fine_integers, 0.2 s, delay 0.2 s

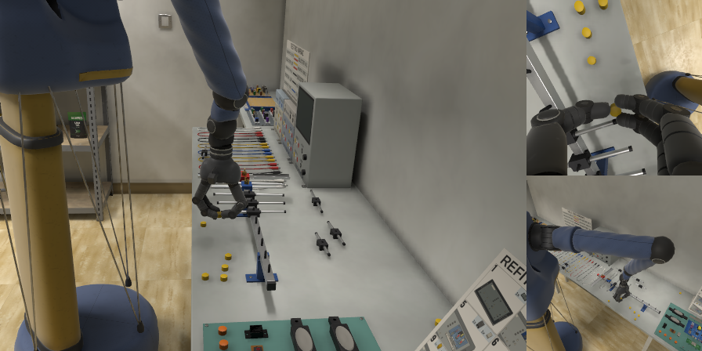R 143 -663 83, 0 0 -100, -53 85 0, 7, tips 0 -17 158, 15 10 159, -15 14 160. Base. Camera -588 -1599 676, 64 67 -37, 74 -67 6
14262,-66346,8302,8674,-30161,-11,652,0,-1710,15824,1517,959,15935,-1517,1424,16015,0,0,0

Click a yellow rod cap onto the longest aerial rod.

20216,-64023,15285,9151,-29989,-49,0,0,-1413,15724,1517,797,15891,-1517,1025,15864,13,-3,11
